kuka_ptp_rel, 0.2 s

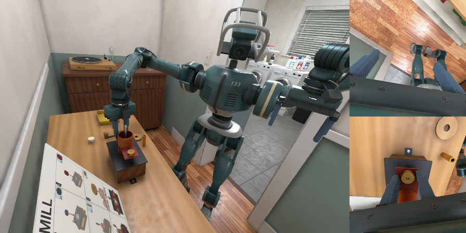R joints 112 34 -119 75 -68 81 131, 556 -239 136, 0 -1 -100, -99 12 0, 35. L joints -11 127 34 108 131 -95 35, 357 312 316, 0 0 -100, 0 -100 0, 110. Torso joints 373. Base. Camera 912 220 529, -76 -45 -47, -56 82 13

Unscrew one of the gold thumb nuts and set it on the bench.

R: PTP_REL {A1 -0.72, A2 0.48, A3 1.34, A4 0.35, A5 -1.16, A6 0.46, A7 -9.25}
R: GRIP(14.8)
